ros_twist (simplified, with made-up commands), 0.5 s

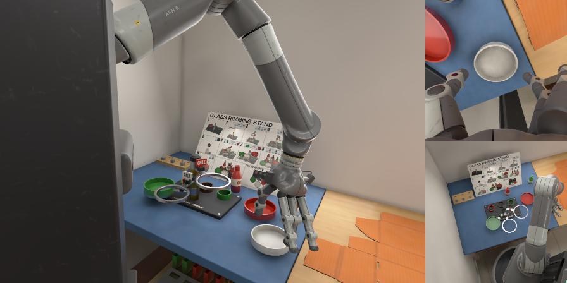R 91 -482 74, -2 17 -99, -99 -12 0, 119, tips 0 -72 176, 30 124 157, 0 70 178, -30 123 159. Base. Camera -484 -129 499, 92 -26 -29, -26 -96 5

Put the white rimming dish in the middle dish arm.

twist: {linear: {x: 0.002, y: -0.002, z: -0.045}, angular: {x: 0.02, y: 0.00, z: 0.02}}
gripper: {position: 0.120}
thumb: {thumb_x: 0.000, thumb_y: 0.000, thumb_z: 0.000}
index: {index_x: 0.000, index_y: 0.000, index_z: 0.000}
middle: {middle_x: 0.000, middle_y: 0.000, middle_z: 0.000}
ring: {ring_x: 0.000, ring_y: 0.000, ring_z: 0.000}
cmd_vel: {linear: {x: 0.000, y: 0.000}, angular: {z: 0.000}}
